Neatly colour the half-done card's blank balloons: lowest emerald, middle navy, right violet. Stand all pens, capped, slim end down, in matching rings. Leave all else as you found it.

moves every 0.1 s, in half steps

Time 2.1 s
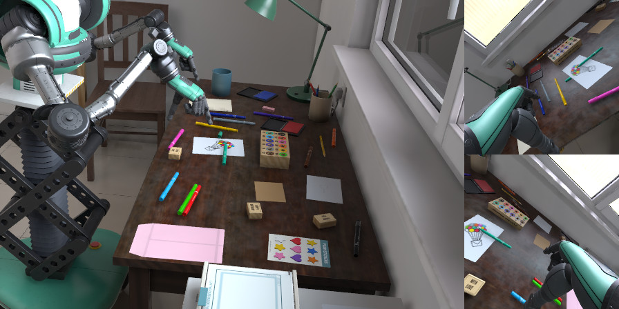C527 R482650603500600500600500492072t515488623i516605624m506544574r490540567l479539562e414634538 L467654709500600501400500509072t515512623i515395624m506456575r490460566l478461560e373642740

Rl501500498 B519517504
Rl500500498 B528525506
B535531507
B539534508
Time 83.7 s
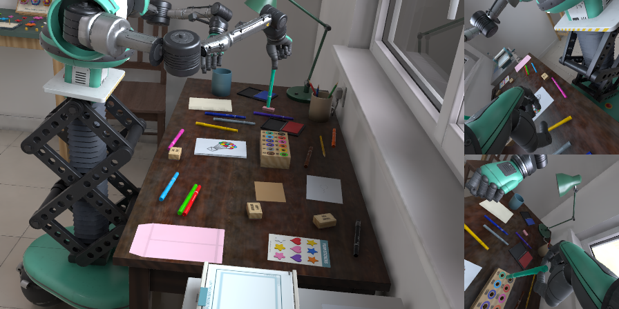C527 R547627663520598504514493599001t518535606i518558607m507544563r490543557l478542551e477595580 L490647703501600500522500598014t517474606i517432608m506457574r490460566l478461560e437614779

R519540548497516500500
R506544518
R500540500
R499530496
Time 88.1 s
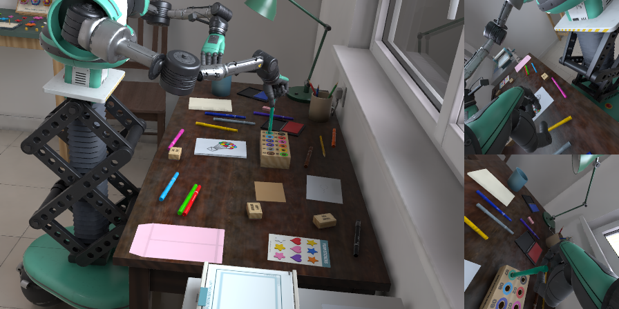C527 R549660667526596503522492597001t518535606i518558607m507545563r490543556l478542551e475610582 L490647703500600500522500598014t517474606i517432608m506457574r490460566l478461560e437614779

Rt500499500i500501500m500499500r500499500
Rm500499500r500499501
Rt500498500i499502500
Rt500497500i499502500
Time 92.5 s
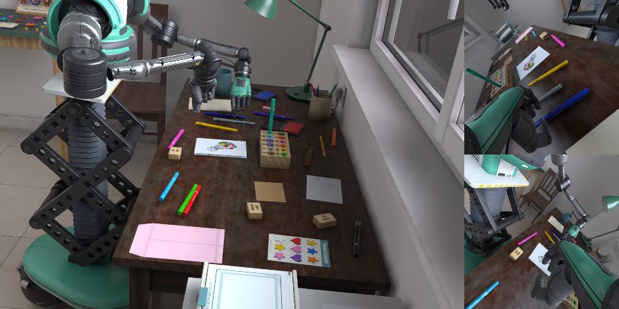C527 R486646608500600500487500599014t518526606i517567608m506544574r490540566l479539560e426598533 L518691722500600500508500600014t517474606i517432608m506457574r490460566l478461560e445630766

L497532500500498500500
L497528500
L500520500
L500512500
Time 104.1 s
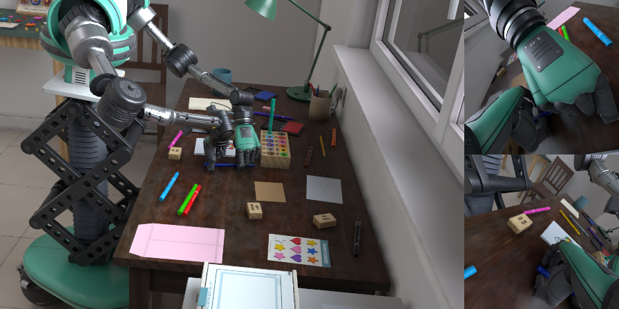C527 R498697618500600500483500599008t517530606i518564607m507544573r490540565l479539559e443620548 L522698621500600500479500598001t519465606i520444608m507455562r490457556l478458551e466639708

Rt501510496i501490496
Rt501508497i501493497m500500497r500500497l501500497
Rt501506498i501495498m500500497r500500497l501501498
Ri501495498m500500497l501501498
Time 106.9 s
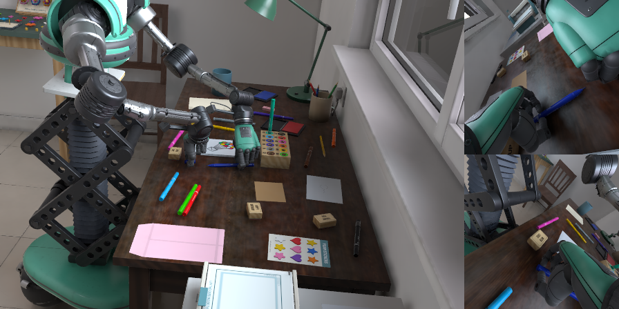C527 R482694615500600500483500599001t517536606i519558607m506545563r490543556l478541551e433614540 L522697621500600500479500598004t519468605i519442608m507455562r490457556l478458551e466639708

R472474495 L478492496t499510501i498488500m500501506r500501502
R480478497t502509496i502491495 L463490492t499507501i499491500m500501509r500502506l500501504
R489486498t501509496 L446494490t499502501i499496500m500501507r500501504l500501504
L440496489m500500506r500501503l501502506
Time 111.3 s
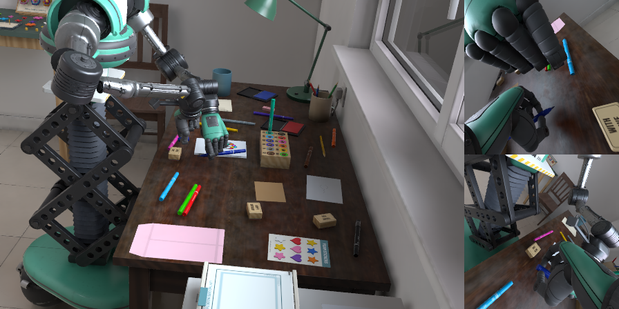C527 R478672607507600502476499597001t518535606i519558607m506545563r490543556l478541551e422601533 L498690621507600503474499597000t518464605i519444607m507456563r490459557l478459552e457647719

R514404527510512486500 L462462581510488473500
R527418547511522487500 L487466593510488473500
R532446558511532492500 L513474597511488475500
R534472562509536496500 L529480595511490475500
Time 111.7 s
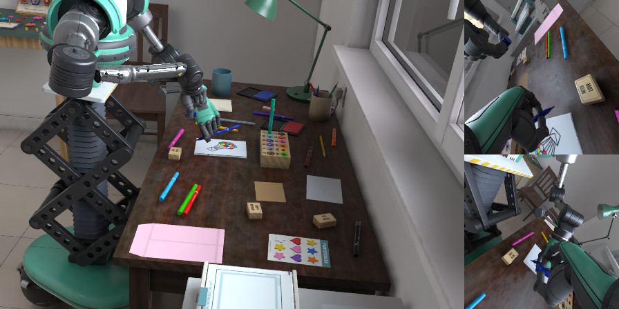C527 R483655617517598508492494599001t518535606i519558607m506545563r490543556l478541551e420597532 L496682641527595513465497594000t518464605i519444607m507455563r490458556l478458551e451648735

R531500557507538500500 L543486592510490476500
R527518552505540504500e534522510 L554490586510490476500
R524534547503540505500e537524513 L567496577510492476500
R520546545502538506500 L576504566509492474500
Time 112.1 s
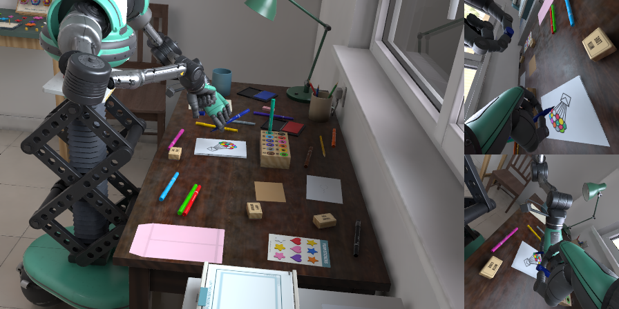C527 R488659628516599506519491598001t518535606i519558607m506545563r490543556l478541551e427602534 L508680659542588521459498591000t518464605i519444607m507455563r490458556l478458551e449644748

R516560543501538509500 L581510548509492474500
R511570539501538512500 L577516529507494475500
R506578535498538511500 L561520513504496482500
R499582533498534511500 L541524503503498488500
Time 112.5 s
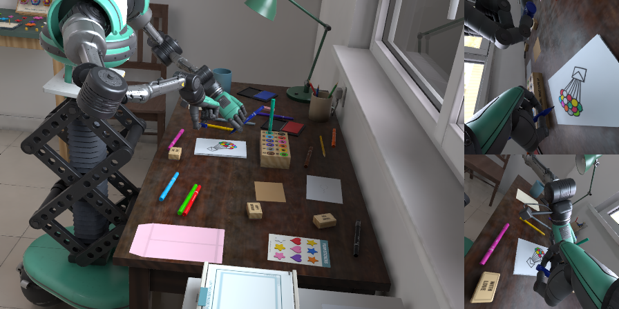C527 R490673635509600503544494589001t518535606i519558607m506545563r490543556l478541551e434611539 L522684665553580527455500589000t518464605i519444607m507455563r490458556l478458551e449643749

R495578528498530511500 L519524499
R493572525498526511500 L505520497
R492560520497522510500 L499512498
R492550516497516507500 Lt503482490i505520484r499499500
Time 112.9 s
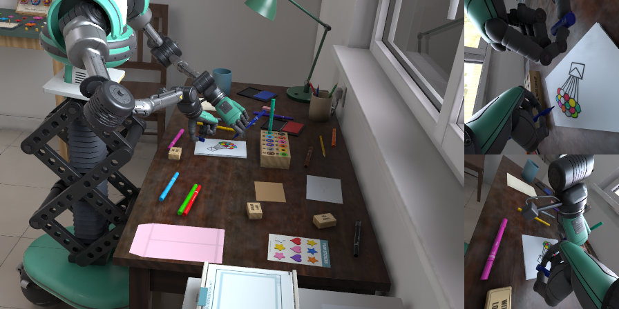C527 R488687640501600500559499581001t518535606i519558607m506545563r490543556l478541551e437622545 L524687664555579528454500589000t518464605i519444607m507455563r490458556l478458551e449644747

R496536508498510504500
R498528501
R500514500
hold
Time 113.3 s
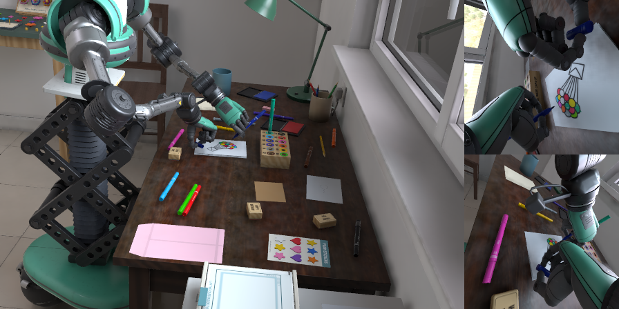C527 R488692641500600500562500579001t518535606i519558607m506545563r490543556l478541551e437625547 L524687664555579528454500589000t518464605i519444607m507455563r490457556l478458551e449644747

hold
R505506497
R510514493
R511518495
R508520497 L500500500
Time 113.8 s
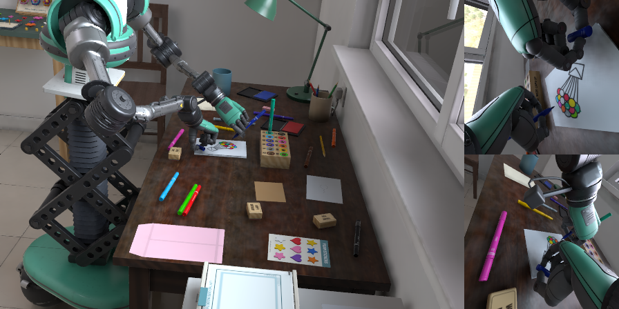C527 R490694640500600500562500579001t518535606i519558607m506545563r490543556l478541551e437626547 L524687664555579528454500589000t518464605i519444607m507455563r490457556l478458551e449644747

R503518498
R500514500
R500506500
hold
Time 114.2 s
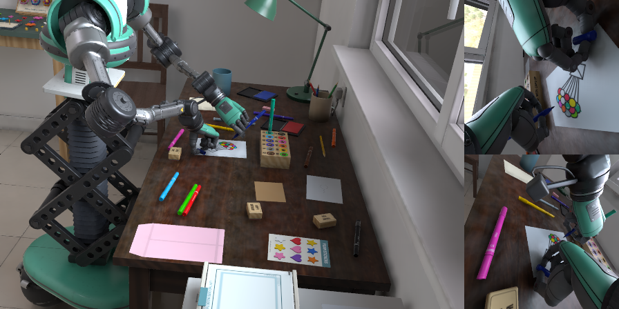C527 R490697640500600500562500579001t518535606i519558607m506545563r490543556l478541551e437627548 L524687664555579528454500589000t518464605i519444607m507455563r490457556l478458551e449644747

hold
R500502500
R500506500
R500510500
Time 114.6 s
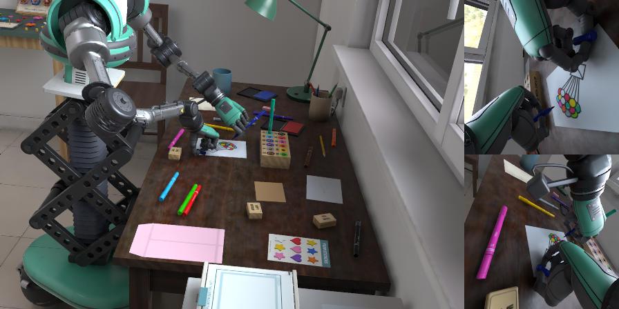C527 R490697640500600500562500579001t518535606i519557607m506545563r490543556l478541551e437627548 L524687664555579528454500589000t518464605i519444607m507455563r490457556l478458551e449644747

R500510500
R499510498
Rt502508498
hold
hold
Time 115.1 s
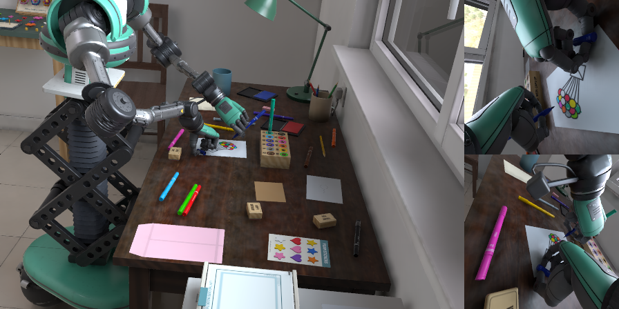C527 R490698640500600500561500579001t519535605i519557606m506545563r490543556l478541551e437627548 L524687664555579528454500589000t518464605i519444607m507455563r490457556l478458551e449644747

L490506497
L483510493
L479514491t502482491i505521484
L481514491
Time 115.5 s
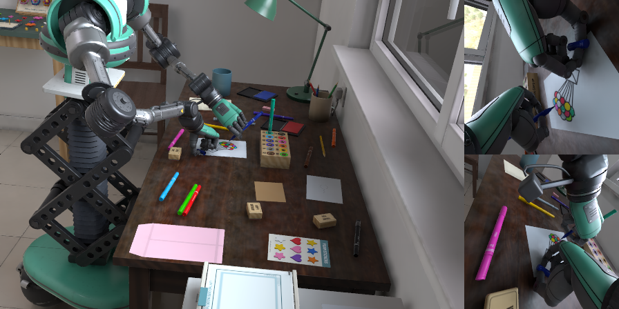C527 R490698640500600500561500579001t519535605i519557606m506545563r490543556l478541551e437627548 L521689663555579528455500589000t518464605i519444607m507455563r490457556l478458551e447645747

L488510494
hold
hold
hold
hold
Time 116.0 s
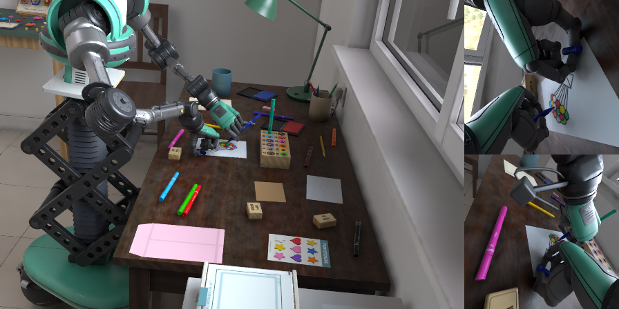C527 R490698640500600500561500579001t519535605i519557606m506545563r490543556l478541551e437627548 L519691662555579528454500589000t517464605i519444607m507455563r490457556l478458551e446646746

L506504498
L510506497
L510506497
hold
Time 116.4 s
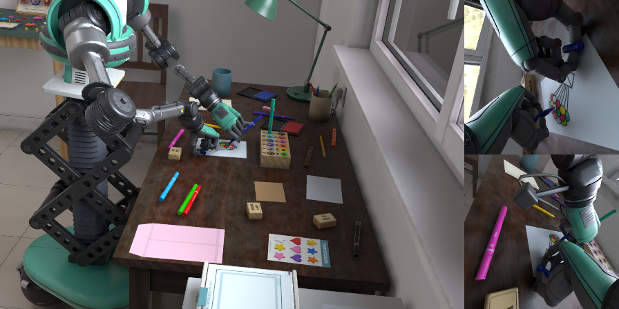C527 R490698640500600500561500579001t519535605i519557606m506545563r490543556l478541551e437627548 L521692662555579528454500589000t517464605i519445607m507455563r490457556l478458551e447646745

hold
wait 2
L503500500
L504502499
hold
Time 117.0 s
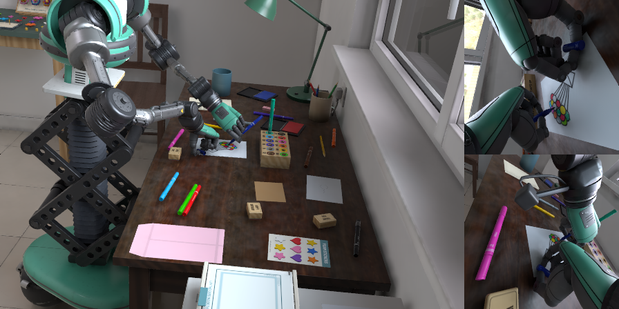C527 R490698640500600500561500579001t519535605i519557606m506545563r490543556l478541551e437627548 L521692662555579528454500589000t517464605i519445607m507455563r490457556l478458551e447646745

hold
hold
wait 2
L503500500
L504502499
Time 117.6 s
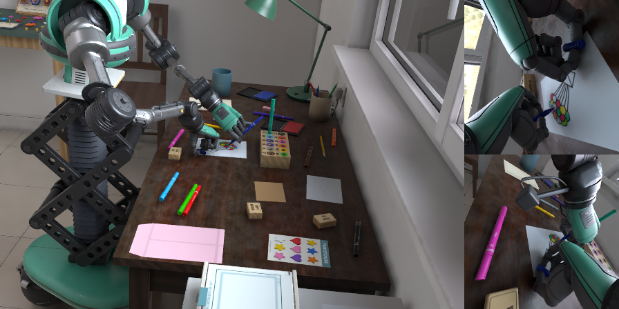C527 R490698640500600500561500579001t519535605i519557606m506545563r490543556l478541551e437627548 L522692662555579528454500589000t517464605i519445607m507455563r490457556l478458551e447646745

L504502499
hold
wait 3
L503502500
L504502499t504482491i505520483
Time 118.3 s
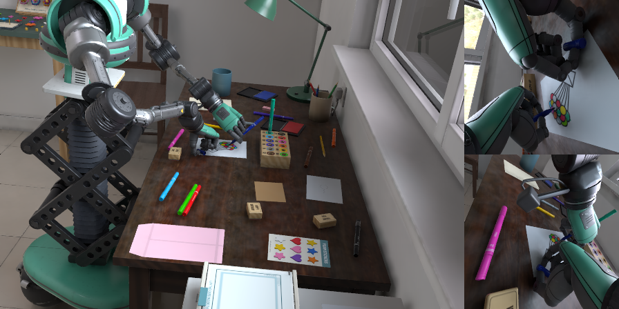C527 R490698640500600500561500579001t519535605i519557606m506545563r490543556l478541551e437627548 L522692662555579528454500589000t517464605i519445607m507455563r490457556l478458551e447646745

hold
hold
hold
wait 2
L503502500
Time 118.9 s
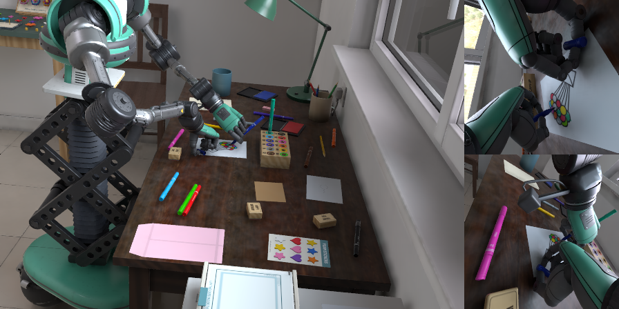C527 R490698640500600500561500579001t519535605i519557606m506545563r490543556l478541551e437627548 L522692662555579528454500589000t517464605i519445607m507455563r490457556l478458551e448646744

L504502499
Rt501509497i501492496 L504502499
hold
hold
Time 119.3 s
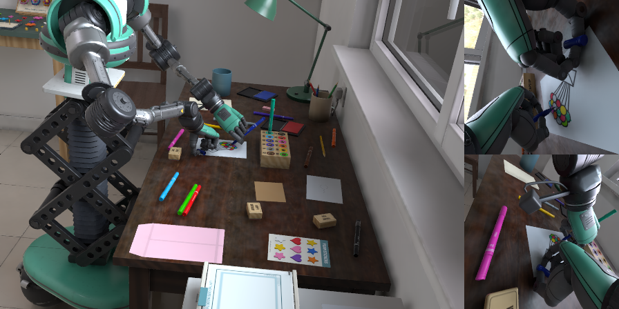C527 R490698640500600500561500579001t519535605i519557606m506545563r490543556l478541551e437627548 L523693662555579528454500589000t517464605i519445607m507455563r490457556l478458551e448646744

hold
hold
L506500501
L508498501
L507494500
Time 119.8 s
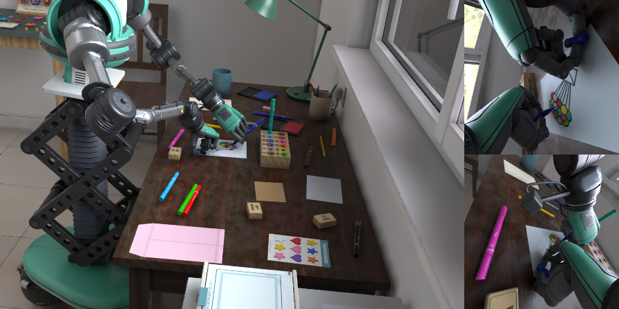C527 R490698640500600500561500579001t519535605i519557606m506545563r490543556l478541551e437627548 L524693662555579528454500589000t517464605i519445607m507455563r490457556l478458551e448646744

L503492500
L503492505
L504494509
L503498508
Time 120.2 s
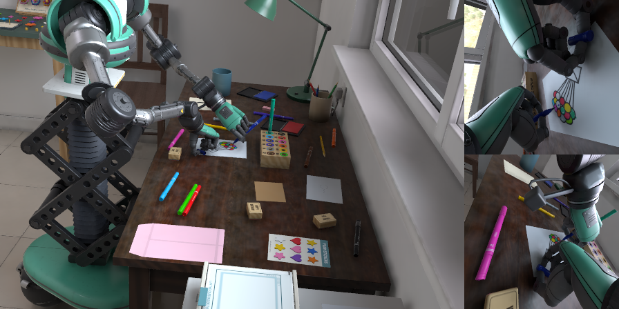C527 R490698640500600500561500579001t519535605i519557606m506545563r490543556l478541551e437627548 L524691663555579528454500589000t517464605i519445607m507455563r490457556l478458551e449645745

hold
hold
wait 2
L490500493
L481502484
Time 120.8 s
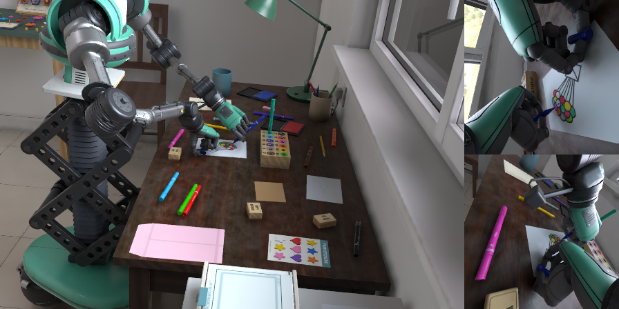C527 R490698640500600500561500579001t519535605i519557606m506545563r490543556l478541551e437627548 L524691663555579528454500589000t517464605i519445607m507455563r490457556l478458551e448645745

L484506484
L495508493
L504508502
L508504504
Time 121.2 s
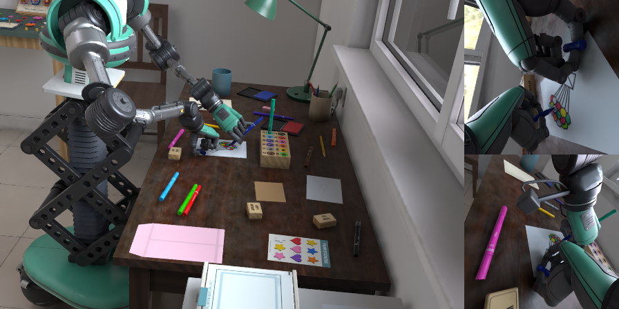C527 R490698640500600500561500579001t519535605i519557606m506545563r490543556l478541551e437627548 L522693661555579528454500589000t517464605i519445607m507455563r490457556l478458551e447646744

L511500505
L511500505
L511500505
L509500506
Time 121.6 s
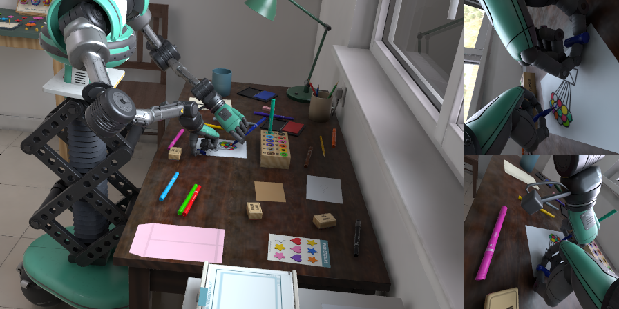C527 R490698640500600500561500579001t519535605i519557606m506545563r490543556l478541551e437627548 L524693662555579528454500589000t517464605i519445607m507455563r490457556l478458551e448646744

L505494504
L500490500e506494505
L491492491
L483498487
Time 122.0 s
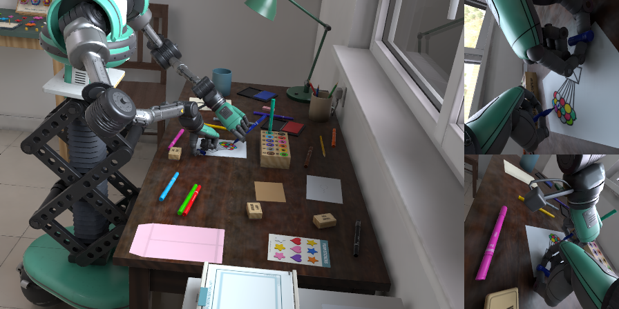C527 R490698640500600500561500579001t519535605i519557606m506545563r490543556l478541551e437627548 L524691662555579528454500589000t517464605i519445607m507455563r490457556l478458551e449645745

Ri500493497 L485506489
L492510496
L503508500
L508502504
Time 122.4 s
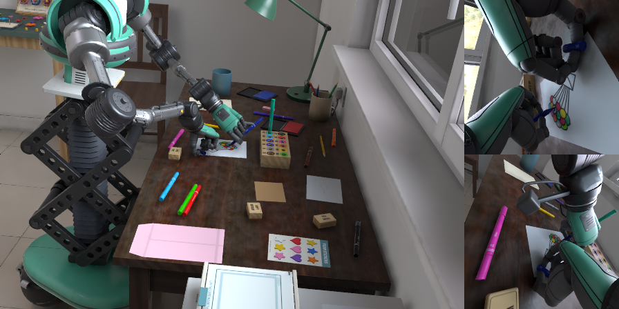C527 R490698640500600500561500579001t518535605i519557606m506545563r490543556l478541551e437627548 L522693661555579528454500589000t517464605i519445607m507455563r490457556l478458551e448646744

L512500506
L512500506
L511500505
L508500504
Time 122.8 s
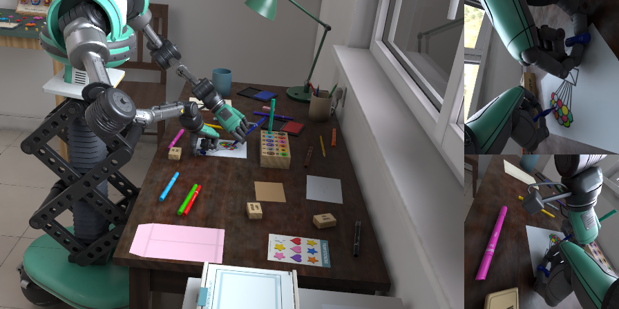C527 R490698640500600500561500579001t518535605i519557606m506545563r490543556l478541551e437627548 L524693662555579528454500589000t517464605i519445607m507455563r490457556l478458551e449646744

L505496504t503482492i505520482
L500492500
L491492491
L482498486
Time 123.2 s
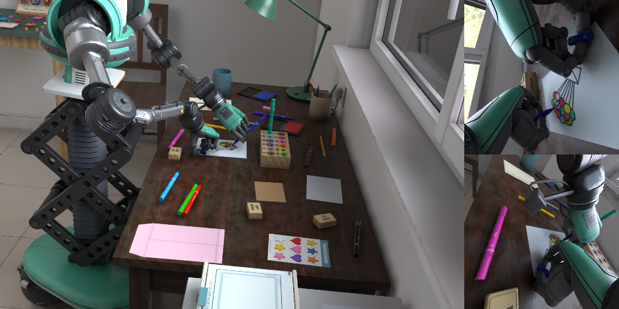C527 R490698640500600500561500579001t518535605i519557606m506545563r490543556l478541551e437627548 L525692662555579528454500589000t517465606i519445607m507455563r490457556l478458551e449645744

L485504489
L494508495
L504508502
L508504504
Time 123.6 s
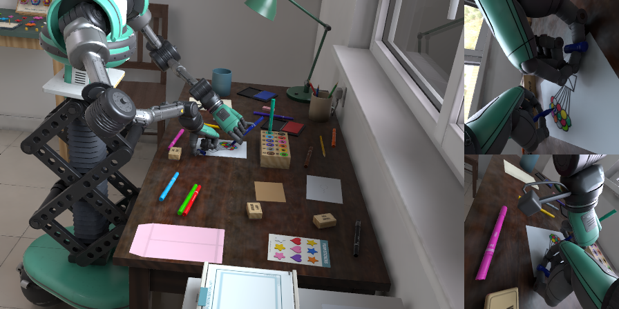C527 R490698640500600500561500579001t518535605i519557606m506545563r490543556l478541551e437627548 L522692660555579528454500589000t517465606i519445607m507455563r490457556l478458551e448646743

L512500506
L512500506
L509500506
L508500504
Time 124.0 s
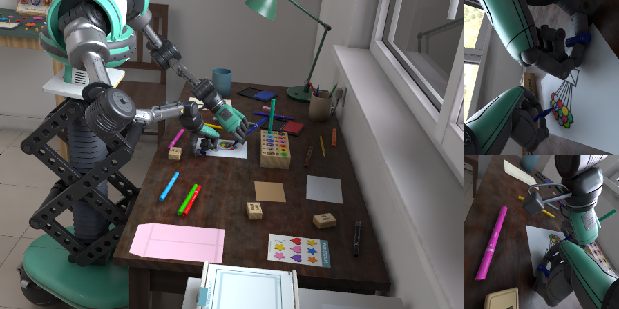C527 R490698640500600500561500579001t518535605i519557606m506545563r490543556l478541551e437627548 L524693662555579528454500589000t517465606i519445607m507455563r490457556l478458551e449646744

L507496503
L504492502
L501492502
L501494502
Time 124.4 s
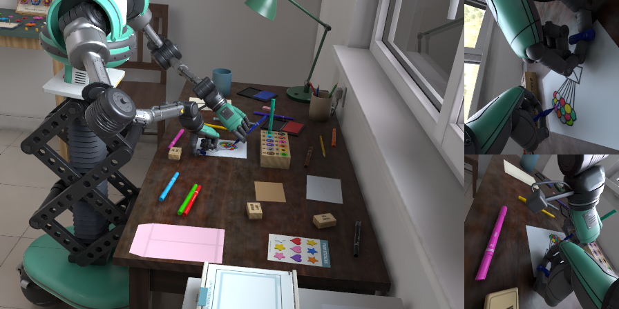C527 R490698640500600500561500579001t519535605i519557606m506545563r490543556l478541551e437627548 L525692662555579528454500589000t517465606i519445607m507455563r490457556l478458551e449645744

hold
hold
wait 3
L492502489
L484502482
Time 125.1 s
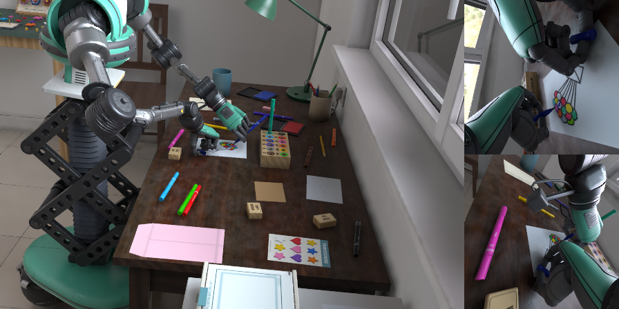C527 R490698640500600500561500579001t519535605i519557606m506545563r490543556l478541551e437627548 L525691662555579528454500589000t517465606i519445607m507455563r490457556l478458551e449645744

L486506483
L495510496
L504508502
L508504504
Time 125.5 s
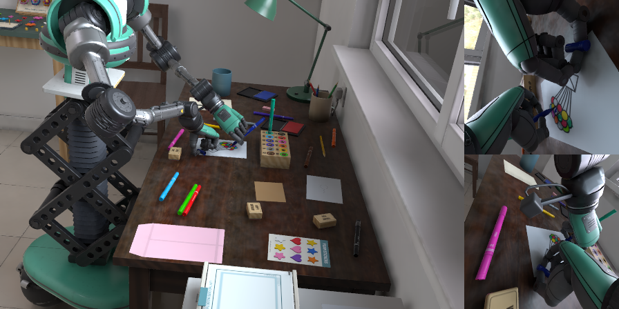C527 R490698640500600500561500579001t519535605i519557606m506545563r490543556l478541551e437627548 L523693660555579528454500589000t517465606i519445607m507455563r490457556l478458551e449646743

L511500505
L509500506
L508500504
L508500504
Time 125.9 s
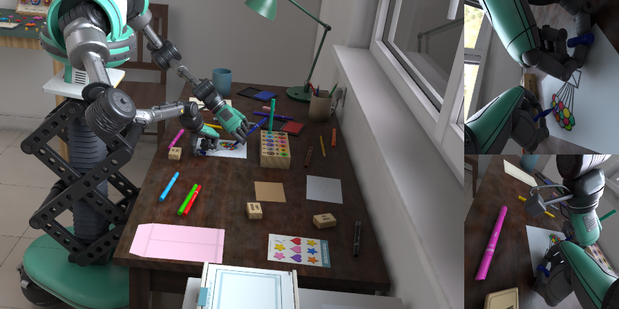C527 R490698640500600500561500579001t519535605i519557606m506545563r490543556l478541551e437627548 L525693661555579528454500589000t517465606i519445607m507455563r490457556l478458551e449646743

L505496504
L501492502
L493492493
L487496489t504481491
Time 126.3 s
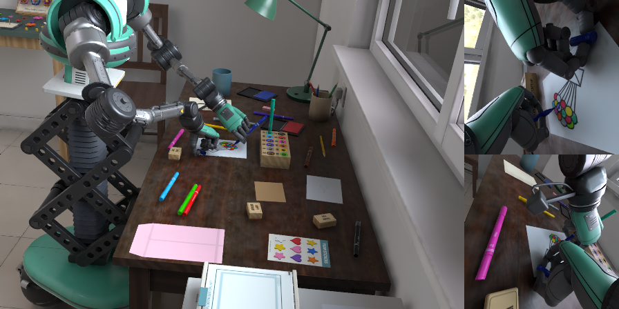C527 R490698640500600500561500579001t519535605i519557606m506545563r490543556l478541551e437627548 L525692661555579528454500589000t517465606i519445607m507455563r490457556l478458551e449646743

L487504489
L495510496
L503508500
L510504503
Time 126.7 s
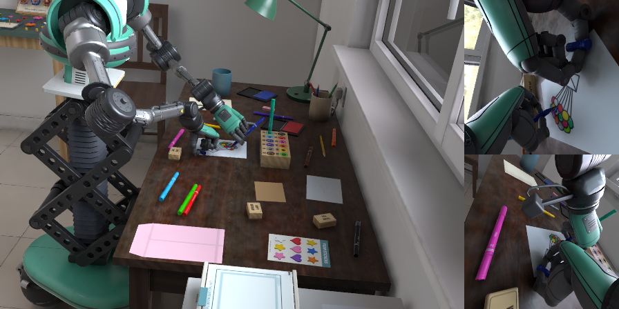C527 R490698640500600500561500579001t519535605i519557606m506545563r490543556l478541551e437627548 L524693660555579528454500589000t518465606i519445607m507455563r490457556l478458551e449647742

L511500505
L509500506
L506496505
L504492502
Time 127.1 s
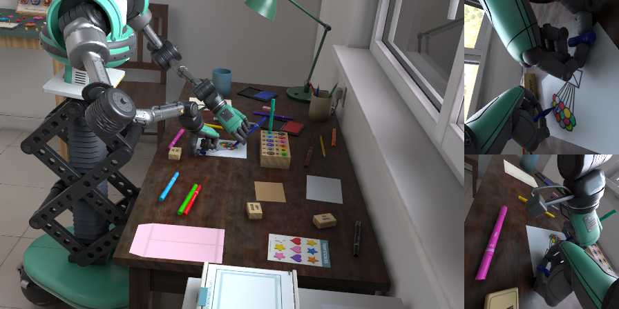C527 R490698640500600500561500579001t519535605i519557606m506545563r490543556l478541551e437627548 L525693661555579528454500589000t518465606i519445607m507455563r490457556l478458551e449646743

Rt500509496 L498492497
L491496491
L493504493
L498508497
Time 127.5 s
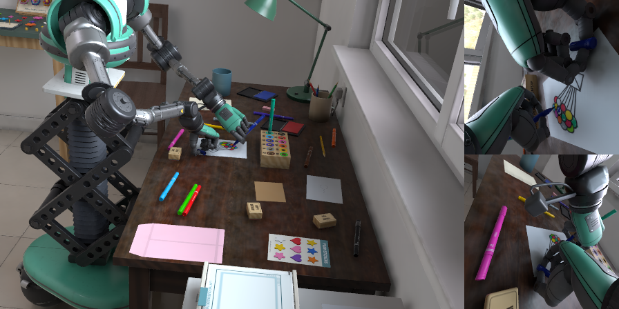C527 R490698640500600500561499579001t518535605i519558606m506545563r490543556l478541551e437627548 L524692660555579528454500589000t518465606i519445606m507455563r490457556l478458551e449646742

L503508500
L506504501
L506496501
L503492505
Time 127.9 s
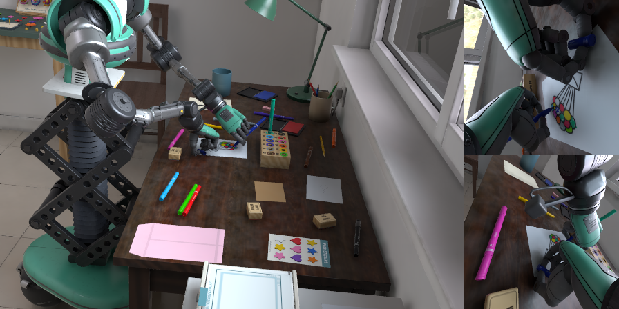C527 R490698640500600500561499579001t518535605i519558606m506545563r490543556l478541551e437627548 L525692660555579528454500589000t518465606i519445606m507455563r490457556l478458551e449646742

L500492517e501490519
L497496527e497488527
L498498521
hold
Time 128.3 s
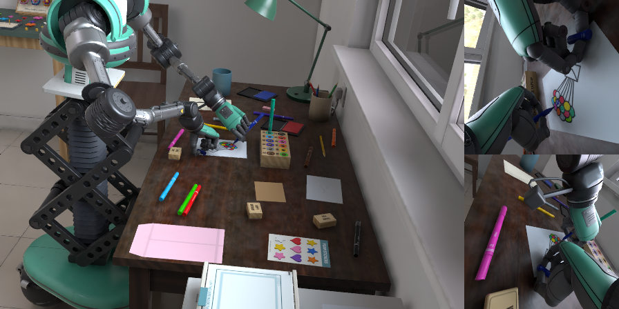C527 R490698640500600500561499579001t518535605i519558606m506545563r490543556l478541551e437627548 L524691664555579528455500589000t519465606i519445606m507455563r490457556l478458551e449645746

hold
hold
hold
hold
L493500497
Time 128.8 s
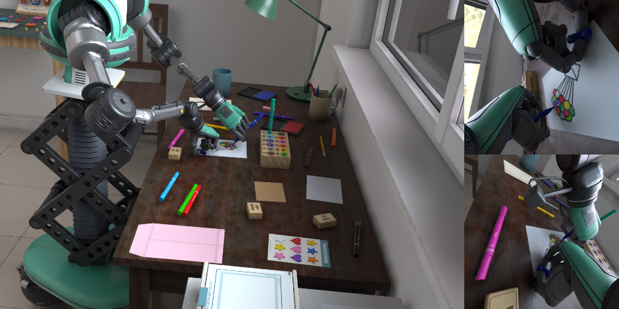C527 R490698640500600500561499579001t518535605i519558606m506545563r490543556l478541551e437627548 L524691664555579528454500589000t519465606i519445606m507455563r490457556l478458551e449645746

L488502494
L488506494
L495510496
L503508500
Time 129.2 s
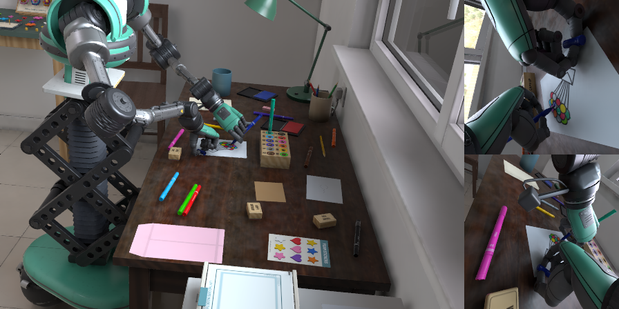C527 R490698640501600500561499579001t518535605i519558606m506545563r490543556l478541551e437627548 L523693663555579528454500589000t519465606i519445606m507455563r490457556l478458551e448645745

L507502503
L505496504
L501492502
L495494496
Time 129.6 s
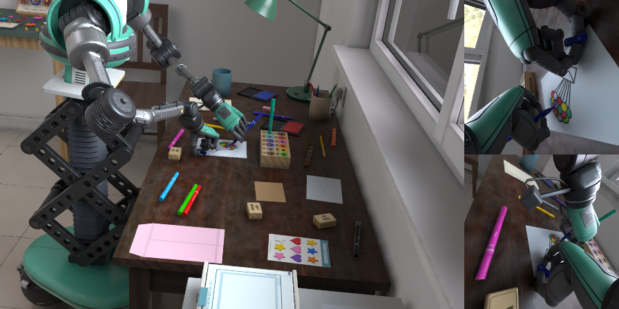C527 R490698640500600500561499579001t518535605i519558606m506545563r490543556l478541551e437627548 L523692663555579528454500589000t519465606i519445606m507455563r490457556l478458551e448645746

L493496493
L494504492
L499508496
L504508502
